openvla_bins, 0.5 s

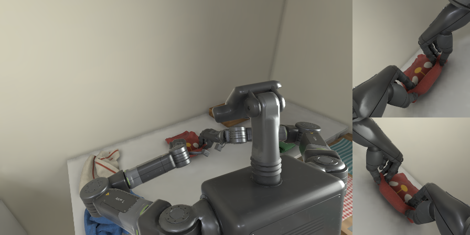R 130 147 1005, -23 67 70, -69 -62 37, 2, tips 15 35 125, 22 51 126, 3 53 126, -13 49 123, -28 49 109. L 28 177 963, 3 60 80, 7 79 -60, 3, tips 16 -34 125, 22 -51 126, 9 -52 127, -13 -48 122, -28 -49 109. Base. Camera 675, -5 -86 -51

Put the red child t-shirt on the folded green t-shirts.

125 105 119 129 129 127 0 128 128 128 128 128 128 128 128 128 128 128 128 128 128 128 126 107 117 128 128 128 0 128 128 128 128 128 128 128 128 128 128 128 128 128 128 128 128 128 128
